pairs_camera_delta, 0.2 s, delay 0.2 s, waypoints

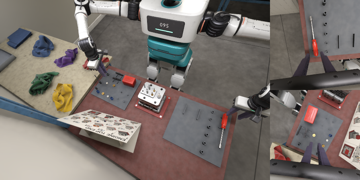R -214 -117 866, 16 46 87, -18 88 -43, 20. L 550 140 683, 15 46 88, -89 -32 32, 44. Base. Camera 866, -15 -46 -88

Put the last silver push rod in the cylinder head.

R: position x=-86 y=-20 z=+48 rotation rx=+0.2 ry=-0.4 rz=+0.4 | L: position x=-1 y=+0 z=+1 rotation rx=+0.0 ry=+0.1 rz=+0.0 | base forward=+0 left=+0 turn_left=+0.0
